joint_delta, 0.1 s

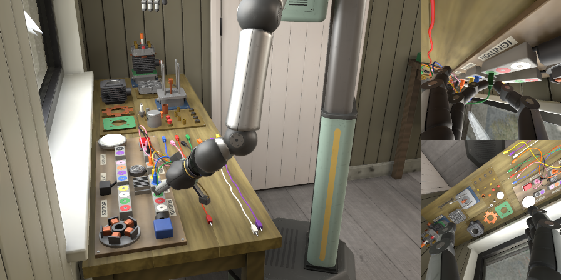R joints 127 -2 -118 79 -68 42 80, 547 40 454, 0 0 -100, 0 100 0, 126, tips 0 -75 145, 23 74 147, 0 74 147, -23 74 147. L joints 31 79 -121 60 53 31 5, 340 630 69, 66 -36 -66, 44 90 -5, 9, tips 0 14 143, 23 -77 146, 0 -12 146, -23 -78 145. Torso joints 909. Base. Camera -32 1587 686, 22 -88 -43, -97 -24 -1

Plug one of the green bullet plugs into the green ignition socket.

R500501500500500499500500 L596569476568364554398501t500501500i500492495m500499500r500492495 B500500500
